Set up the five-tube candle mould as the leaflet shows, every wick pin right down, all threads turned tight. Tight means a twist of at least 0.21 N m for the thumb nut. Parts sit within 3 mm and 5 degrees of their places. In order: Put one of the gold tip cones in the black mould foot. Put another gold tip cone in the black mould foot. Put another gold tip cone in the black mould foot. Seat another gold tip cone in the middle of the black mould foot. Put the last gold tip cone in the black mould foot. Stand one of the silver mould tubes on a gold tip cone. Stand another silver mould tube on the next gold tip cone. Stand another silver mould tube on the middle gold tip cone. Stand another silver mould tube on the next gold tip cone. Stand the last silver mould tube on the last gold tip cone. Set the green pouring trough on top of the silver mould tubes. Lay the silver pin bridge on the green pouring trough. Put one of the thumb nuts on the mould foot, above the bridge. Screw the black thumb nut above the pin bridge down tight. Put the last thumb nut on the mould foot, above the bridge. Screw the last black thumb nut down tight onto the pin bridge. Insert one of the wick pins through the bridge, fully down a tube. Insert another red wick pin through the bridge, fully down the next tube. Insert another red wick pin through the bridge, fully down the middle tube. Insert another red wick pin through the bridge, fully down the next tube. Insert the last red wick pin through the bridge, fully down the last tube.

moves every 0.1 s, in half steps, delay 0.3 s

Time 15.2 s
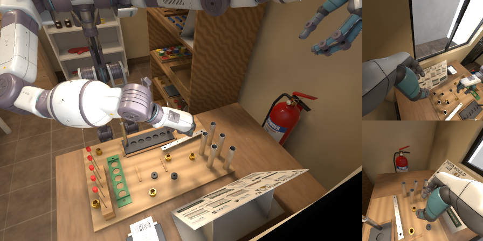C545 R506639374506592538599500484025t521527653i522589655m509554593e366605381 L594551382447585503479483596042t522473653i530411655m506411654e539546470

R530608510504486498500 L500500500
R522606507503488500500
R514600505503490500500
R506584505503492500500e540516530
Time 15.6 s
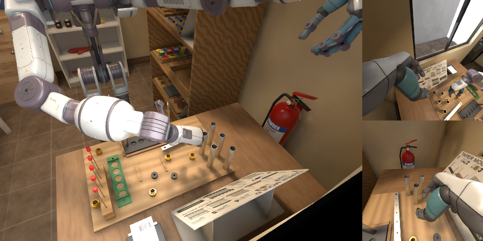C545 R515661378502590543600500495025t521527653i522589655m509554593e380612388 L594551383447585504479483596042t522473653i530411655m506411654e539546470

R502560501e526502515
R501530498e512494504
Re504498501
hold
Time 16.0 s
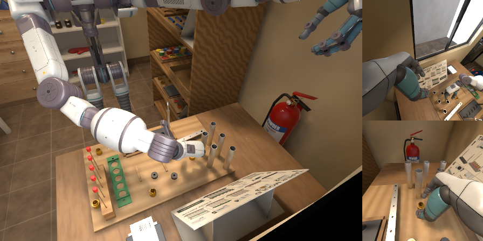C545 R518680379499589546600499502025t521527653i522589655m509554593e391617397 L594551383447585504479482596042t522473653i530411655m506411654e539546470

R499500502500498500500
hold
hold
R512504507e510494500
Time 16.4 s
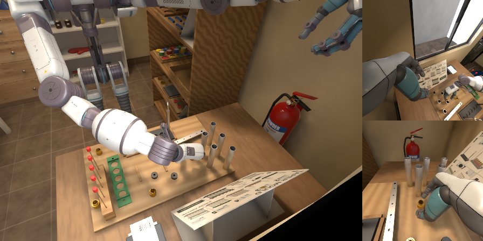C545 R517682379499589546600499502025t521527653i522589655m509554593e393617398 L594551383447585504479483596042t522473653i530411655m506411654e539545470

R522510514499502502500e520486500
R520516513e520486503
R511520506t500502500i500498500e515492504
R503528502t500505500i501495500e512500507
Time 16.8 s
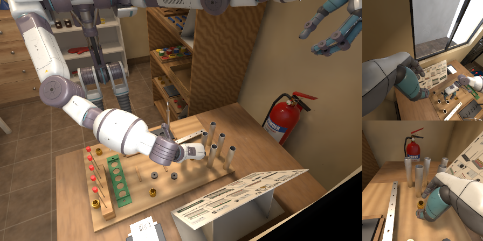C545 R519683380499589546600499503025t521527653i522589655m509554593e394616398 L594551383447585504479483596042t522473653i530411655m506411654e539545470

R500528503t500505500e510502507
R500514500t500505500i501495500e505500504
Rt500504500i500495500e502498501
Rt500504500i500495500
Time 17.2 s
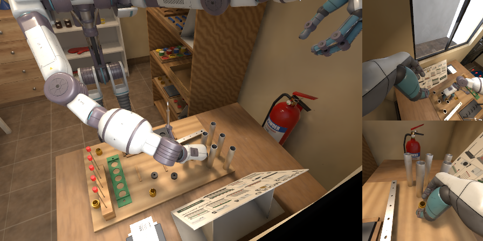C545 R521688381499589545600500503020t521530653i523586655m509554593e397614399 L594551383447585504479482596042t522473653i530411655m506411654e539545470

R500502500t500504500i500495500
Rt500504500i501495500
Rt499499500i500498500
Rt500505499i501495499m500500499
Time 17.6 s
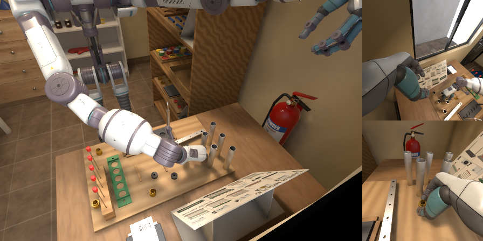C545 R521689381499589545600500502013t522534653i523580655m509554593e398614400 L594551383447585504479483596042t522473653i530411655m506411654e539545470

Rt500511497i501491497m500499496
Rt501515496i502487496
Rm500500496
Rt502514496i502486496m500500496
Rm500500496
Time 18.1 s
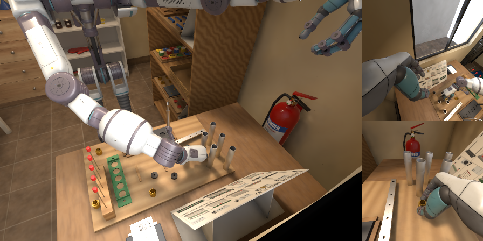C545 R521689381499589545600500502010t521535653i524578655m509554592e398614400 L594551383447585504479483596042t522473653i530411655m506411654e539545470

R500496500m500500496
R500480500e486490482
R497458500500504500500t502514497m500500496e470482470
R493430502500510500500e448478455
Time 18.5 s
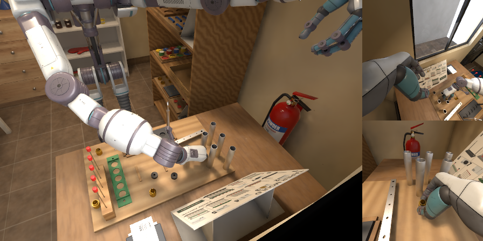C545 R521689381499589545600500502009t521536653i523577655m509554586e398614400 L594551383447585504479483596042t522473653i530411655m506411654e539545470

R486408502501514498500m500500496e432472448
R472404507501518498500e419470445
R461408511501520498500m500501498e411468445
R452416516501522498500e406464448
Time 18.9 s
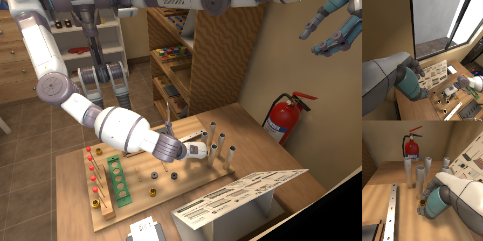C545 R521681381500589545600500499009t521536653i523578655m509554582e392611394 L594551383447585504479483596042t522473653i530411655m506411654e539545470

R443434525503524500500
R434456537503528500500
R428476548503532500500
R423498557503532500500
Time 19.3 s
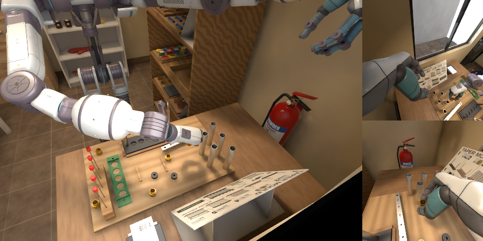C545 R513662384507590544599500485009t521536653i523578655m509555579e373604382 L594551383447585504479483596042t522473653i530411655m506411654e539545470

R424512563503534500500
R430526565502534501500
R439536564502534501500
R451546558502534501500
